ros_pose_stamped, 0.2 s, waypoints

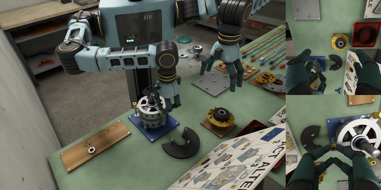R 436 53 122, 0 0 -100, -92 -40 0, 6, tips 18 -11 130, 19 12 130, -19 5 128, -19 -5 128. L 423 241 220, 0 0 -100, 87 49 0, 108, tips 19 62 132, 19 -62 131, -19 -62 131, -19 63 131. Base. Camera 917 -51 611, -76 3 -65, 11 99 -9
right_pose: {position: {x: 0.4361, y: 0.0527, z: 0.1218}, orientation: {x: 0.836, y: -0.549, z: -0.001, w: 0.000}}
right_gripper: {position: 0.0062}
right_thumb: {thumb_x: 0.0183, thumb_y: -0.0106, thumb_z: 0.1298}
right_index: {index_x: 0.0186, index_y: 0.0118, index_z: 0.1302}
right_middle: {middle_x: -0.0186, middle_y: 0.0050, middle_z: 0.1279}
right_ring: {ring_x: -0.0186, ring_y: -0.0046, ring_z: 0.1280}
left_pose: {position: {x: 0.4233, y: 0.2411, z: 0.2196}, orientation: {x: -0.506, y: -0.863, z: -0.001, w: 0.002}}
left_gripper: {position: 0.1083}
left_thumb: {thumb_x: 0.0188, thumb_y: 0.0620, thumb_z: 0.1315}
left_index: {index_x: 0.0186, index_y: -0.0625, index_z: 0.1314}
left_middle: {middle_x: -0.0186, middle_y: -0.0623, middle_z: 0.1311}
left_ring: {ring_x: -0.0186, ring_y: 0.0625, ring_z: 0.1311}
base: {forward: 0.0000, left: 0.0000, turn_left: 0.000}

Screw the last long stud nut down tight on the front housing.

right_pose: {position: {x: 0.4473, y: 0.0540, z: 0.1232}, orientation: {x: 0.632, y: -0.775, z: 0.000, w: -0.003}}
right_gripper: {position: 0.0000}
right_thumb: {thumb_x: 0.0183, thumb_y: 0.0174, thumb_z: 0.1118}
right_index: {index_x: 0.0186, index_y: -0.0302, index_z: 0.0972}
right_middle: {middle_x: -0.0186, middle_y: -0.0300, middle_z: 0.0989}
right_ring: {ring_x: -0.0186, ring_y: 0.0304, ring_z: 0.0990}
left_pose: {position: {x: 0.4230, y: 0.2411, z: 0.2198}, orientation: {x: -0.506, y: -0.863, z: -0.001, w: 0.002}}
left_gripper: {position: 0.1089}
left_thumb: {thumb_x: 0.0188, thumb_y: 0.0623, thumb_z: 0.1314}
left_index: {index_x: 0.0186, index_y: -0.0629, index_z: 0.1312}
left_middle: {middle_x: -0.0186, middle_y: -0.0628, middle_z: 0.1318}
left_ring: {ring_x: -0.0186, ring_y: 0.0629, ring_z: 0.1315}
base: {forward: 0.0001, left: -0.0002, turn_left: 0.000}
